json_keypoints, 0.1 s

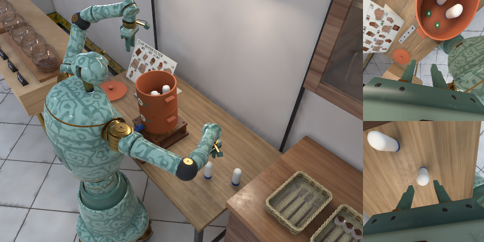R 454 -415 160, -1 0 -100, -100 1 1, 50. L 410 157 570, -6 10 -99, -85 -52 0, 39. Base. Camera -255 -1067 1429, 44 54 -72, 77 -64 -1
{"right": {"points": [455.3, -415.2, 280.3, 489.6, -415.5, 160.0, 419.2, -415.1, 160.5]}, "left": {"points": [417.8, 145.1, 688.6, 384.9, 141.8, 569.6, 435.3, 172.9, 569.5]}, "base": [0.0, 0.0, 0.000]}

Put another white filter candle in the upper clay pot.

{"right": {"points": [455.3, -414.5, 268.1, 490.1, -413.7, 148.0, 419.7, -413.7, 148.2]}, "left": {"points": [417.9, 145.4, 688.6, 384.8, 142.0, 569.5, 435.3, 173.1, 569.4]}, "base": [0.1, 0.1, 0.000]}
